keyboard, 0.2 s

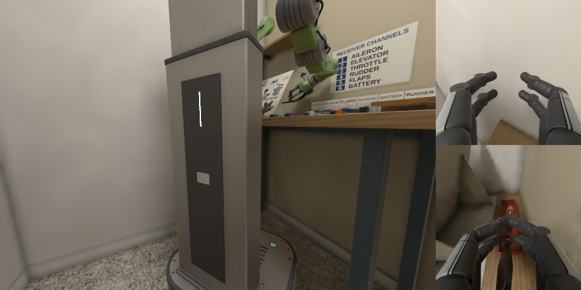R 489 -139 1069, -37 47 80, 91 0 42, 0, tips 18 -8 146, 18 5 146, -18 16 146, -18 -18 146. L 75 -471 1088, -80 13 58, 59 3 81, 40, tips 19 28 147, 18 -28 147, -18 -28 147, -18 28 147. Base. Camera 811, 0 15 99, 100 3 0

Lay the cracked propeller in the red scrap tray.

R> a12 f14 w26
